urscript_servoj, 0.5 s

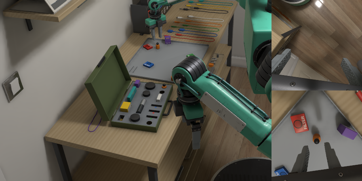R joints 86 70 -100 80 -89 76 59, 580 -575 82, -1 1 -100, -75 -66 0, 34. L joints 112 96 -83 125 106 -115 49, 342 490 344, -1 0 -100, -30 96 0, 110. Torso joints 660. Base. Camera 295 1333 1118, 19 -79 -59, -98 -16 -10
servoj([1.4961, 1.2256, -1.7529, 1.4031, -1.5469, 1.3228, 1.0237]) # right
rq_move(177) # right
servoj([1.9608, 1.6816, -1.4539, 2.1820, 1.8419, -2.0072, 0.8590]) # left
rq_move(0) # left
set_torso([0.660])
set_base([0.000, 0.000, 0.0000])

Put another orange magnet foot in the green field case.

servoj([1.4720, 1.2169, -1.7566, 1.3860, -1.5523, 1.2943, 1.0168]) # right
set_base([0.000, 0.000, -0.0001])
